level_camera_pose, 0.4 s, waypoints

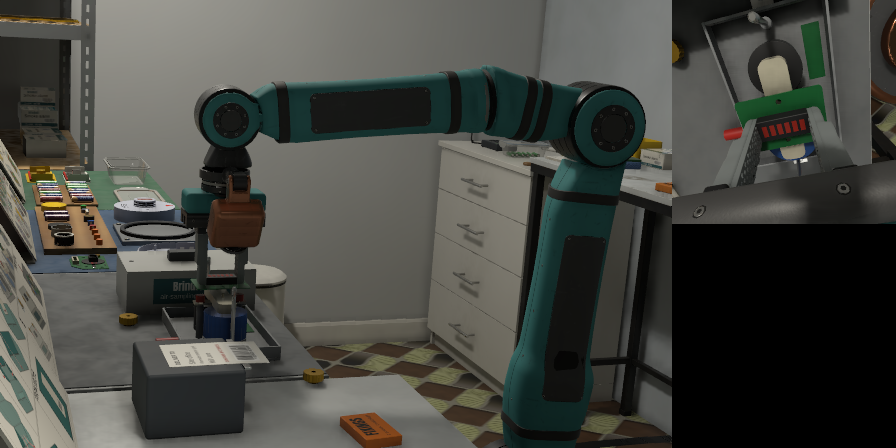R -141 370 1403, 0 100 0, 95 0 32, 43. Base. Camera 465, 1 20 98, 100 -6 0
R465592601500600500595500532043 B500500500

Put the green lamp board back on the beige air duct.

R465595601500600500595500532033
